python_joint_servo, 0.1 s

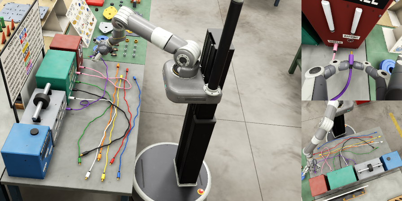R joints 30 73 -36 86 -48 -54 153, 573 -539 93, 62 -20 -76, -15 -98 14, 7, tips 0 -18 157, 30 126 156, 0 12 160, -30 126 155. Torso joints 921. Base. Camera 465 1417 1490, -13 -73 -67, -99 8 9
arm.servo_j([0.518, 1.281, -0.624, 1.494, -0.832, -0.943, 2.665])
arm.gripper.move(0.007)
arm.move_thumb(0.000, -0.018, 0.157)
arm.move_index(0.030, 0.126, 0.156)
arm.move_middle(0.000, 0.012, 0.160)
arm.move_ring(-0.030, 0.126, 0.155)
torso.move(0.921)
base.move(0.000, 0.000, 0.000)

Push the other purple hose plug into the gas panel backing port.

arm.servo_j([0.505, 1.319, -0.628, 1.416, -0.875, -0.915, 2.725])
arm.gripper.move(0.000)
arm.move_thumb(0.000, -0.002, 0.147)
arm.move_middle(0.000, -0.015, 0.141)
